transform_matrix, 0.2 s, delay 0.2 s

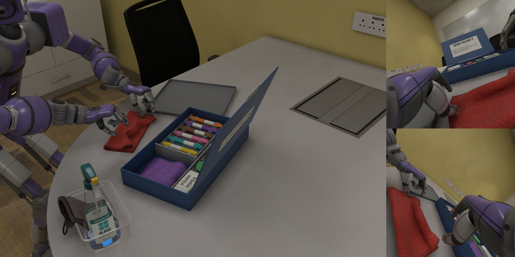R 502 -41 95, 44 26 -86, 60 64 49, 22, tips 15 21 124, 15 72 125, 7 43 74, -10 40 66. L 504 171 32, 48 -32 -82, -87 -2 -50, 22, tips 15 -21 124, 15 -72 126, 6 -43 74, -10 -40 66. Base. Camera 1138 -1020 847, -29 78 -56, 95 32 -4
right matrix: -0.674 0.596 0.436 0.502 0.728 0.636 0.257 -0.041 -0.124 0.491 -0.863 0.095; gripper: 0.022; thumb: 0.015 0.021 0.124; index: 0.015 0.072 0.125; middle: 0.007 0.043 0.074; ring: -0.010 0.040 0.066
left matrix: -0.142 -0.866 0.480 0.504 -0.946 -0.023 -0.322 0.171 0.290 -0.500 -0.816 0.032; gripper: 0.022; thumb: 0.015 -0.021 0.124; index: 0.015 -0.072 0.126; middle: 0.006 -0.043 0.074; ring: -0.010 -0.040 0.066
base: 0.000 0.000 0.000

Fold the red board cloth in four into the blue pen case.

right matrix: -0.795 0.389 0.465 0.509 0.581 0.709 0.400 -0.052 -0.174 0.589 -0.789 0.085
left matrix: -0.142 -0.865 0.480 0.505 -0.946 -0.023 -0.322 0.170 0.290 -0.501 -0.816 0.031; gripper: 0.025; thumb: 0.015 -0.017 0.125; index: 0.015 -0.072 0.125
